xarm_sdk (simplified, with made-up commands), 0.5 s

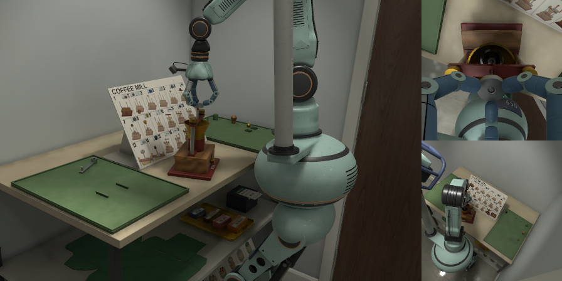R 257 154 233, -2 -1 -100, -10 -99 1, 31, tips 0 -24 133, 20 11 133, -20 11 133. Base. Camera -533 1267 563, 52 -79 -32, -82 -56 6
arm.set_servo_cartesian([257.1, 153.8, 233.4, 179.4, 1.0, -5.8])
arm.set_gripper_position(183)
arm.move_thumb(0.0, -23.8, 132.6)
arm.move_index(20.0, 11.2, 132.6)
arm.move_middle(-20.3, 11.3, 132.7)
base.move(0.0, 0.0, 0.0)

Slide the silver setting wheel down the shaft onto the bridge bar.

arm.set_servo_cartesian([257.4, 155.0, 191.7, 179.5, 0.9, -5.8])
arm.set_gripper_position(94)
arm.move_thumb(0.0, -19.2, 130.0)
arm.move_index(14.0, 6.2, 128.6)
arm.move_middle(-12.6, 7.1, 128.3)
base.move(0.0, -0.1, 0.0)
